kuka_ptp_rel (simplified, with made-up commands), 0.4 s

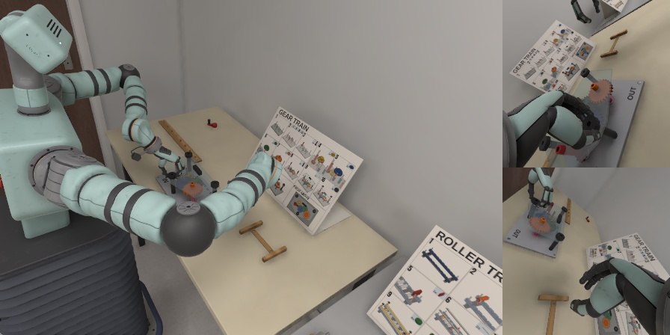R joints 70 87 -67 102 129 -55 -18, 503 -301 167, -1 0 -100, 58 82 -1, 28, tips 13 19 104, 20 59 105, 5 59 105. L joints 87 42 -90 132 63 -91 120, 374 8 97, 0 0 -100, -90 44 0, 22, tips 13 -22 104, 20 -56 105, 4 -57 104. Torso joints 236. Base. Camera 48 -869 807, 50 64 -59, 82 -57 7

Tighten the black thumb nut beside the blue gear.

R: PTP_REL {A1 -0.12, A2 0.13, A3 0.04, A4 0.05, A5 0.11, A6 0.08, A7 -0.19}
R: GRIP(28.2)
L: PTP_REL {A1 4.52, A2 9.07, A3 -5.28, A4 -6.57, A5 4.60, A6 46.39, A7 -68.47}
L: GRIP(6.6)
L: SET_thumb({thumb_x 0.2, thumb_y -2.8, thumb_z -1.0})
L: SET_index({index_x -0.2, index_y 1.8, index_z -0.2})
